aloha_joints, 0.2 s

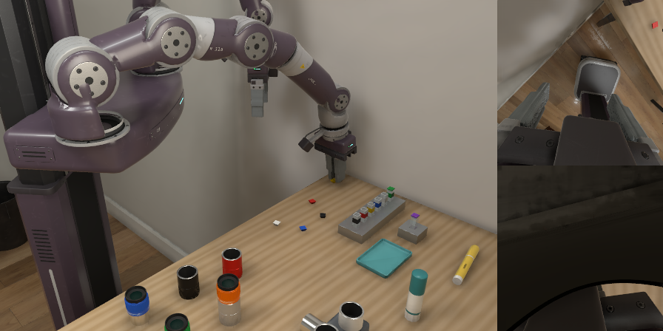R joints -36 76 12 44 3 38 -15, 520 158 18, 11 13 -99, 76 -65 0, 12. L joints 5 7 28 127 0 18 -5, 317 214 183, 0 0 -100, 0 -100 0, 94. Torso joints 762. Camera 450 -922 615, -13 87 -47, 99 13 -2
[0.094, 0.121, 0.489, 2.212, 0.000, 0.320, -0.094, 1.00, -0.633, 1.320, 0.215, 0.771, 0.058, 0.671, -0.270, 0.13, 0.762]

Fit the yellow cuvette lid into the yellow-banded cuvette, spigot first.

[0.094, 0.120, 0.489, 2.213, 0.000, 0.319, -0.094, 1.00, -0.629, 1.271, 0.232, 0.809, 0.064, 0.659, -0.278, 0.09, 0.762]
